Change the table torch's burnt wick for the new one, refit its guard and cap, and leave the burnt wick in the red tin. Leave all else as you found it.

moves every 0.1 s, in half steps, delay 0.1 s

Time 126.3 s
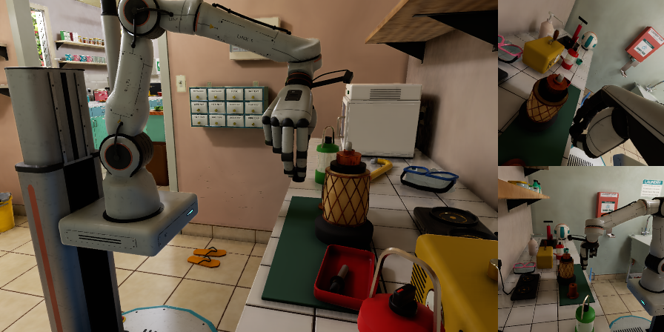C516 R528550425500600500467500406018t521547676i534587678m509585677r486561579l469560572e433463462

R525398477497458499500t506538484i496477491
R534406467498460501500
R543416457500460500500
R557438448499462498500
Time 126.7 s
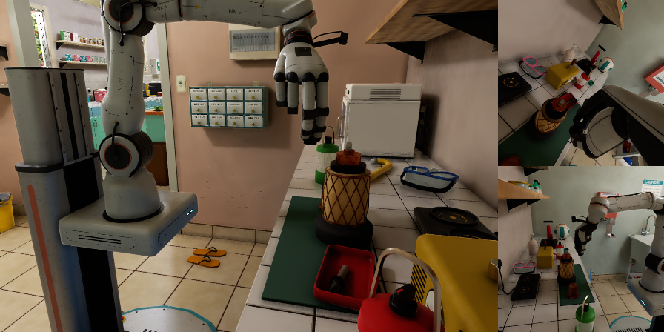C516 R534527420500600499499499400018t521547676i534587678m508584677r486561579l469560572e426461462

R567462440497468497500
R560494449497476497500
R542516464499484496500
R521520481499492496500
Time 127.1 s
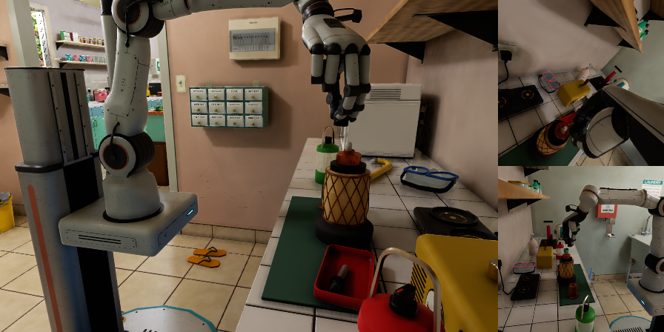C516 R547519408499600499523499403018t521547676i534587678m508584677r486561579l469560572e433463459

R506516493
R497512499
R496510501
hold
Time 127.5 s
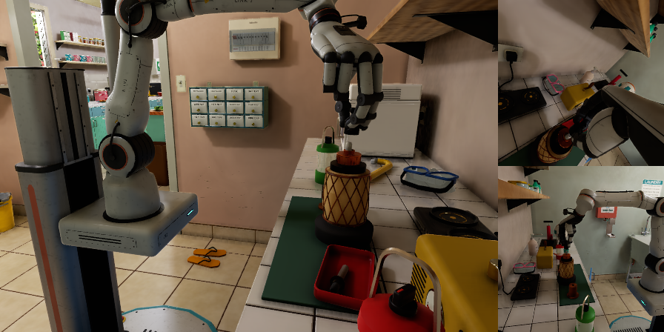C516 R550522406500600498527498404018t521547676i534587678m508584677r486561579l469560572e434463459

hold
hold
R497508503
R497518508
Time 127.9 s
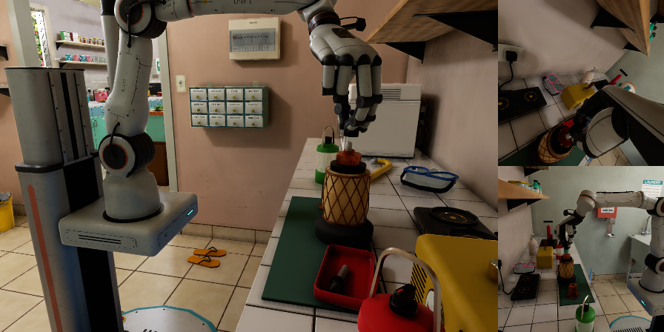C516 R550523406501600498527498404018t521547676i534587678m508584677r486561579l469560572e434463459

R497524508
R498522505
R499520503
R498518501
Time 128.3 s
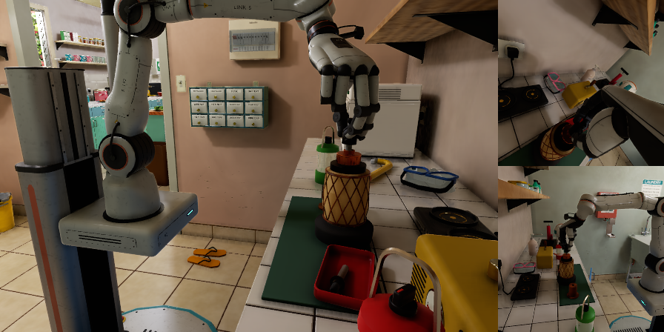C516 R550528407501600498527498404018t521547676i534587678m508584677r486561579l469560572e434463459

R497514499
R497512499
hold
hold
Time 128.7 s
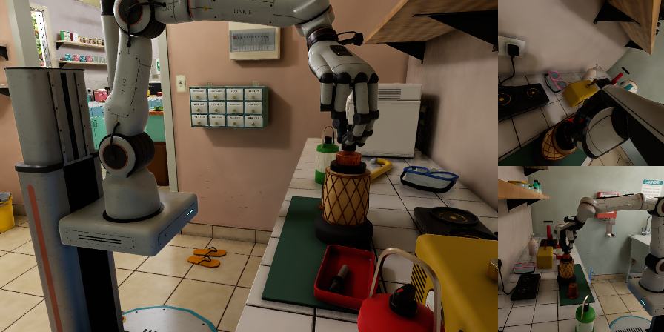C516 R550531407501600498527498404018t520546676i534586678m508584677r486561579l469560572e434463459

R499502498
R499498498t507539484m499484492
R497500499503506501500
R497504497500512500500
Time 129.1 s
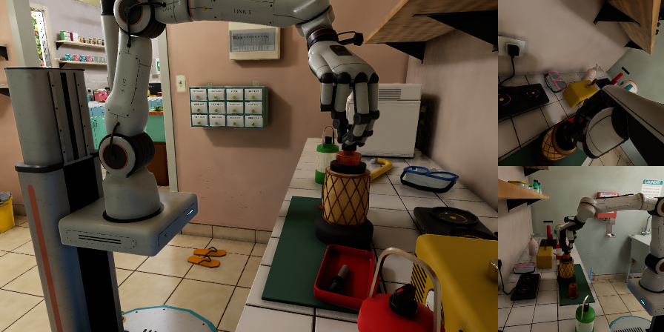C516 R550531407501600498527498404018t520546676i534586678m508584677r486561579l469560572e434463459

R497506497500518500500
R497506499500518500500
R498504501500512500500
hold
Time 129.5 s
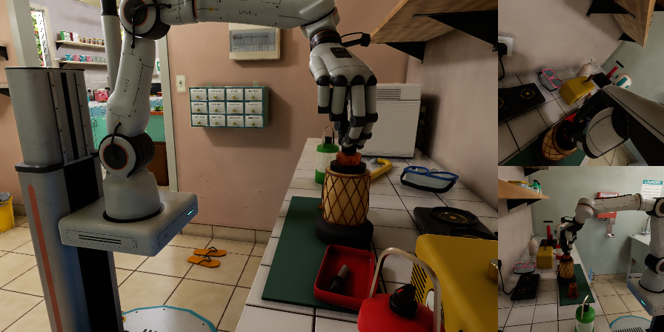C516 R550532407501600498517498401017t521546676i534586678m508584677r486561579l469560572e437464459

R497500499i495476491m500484493
hold
hold
R497506499
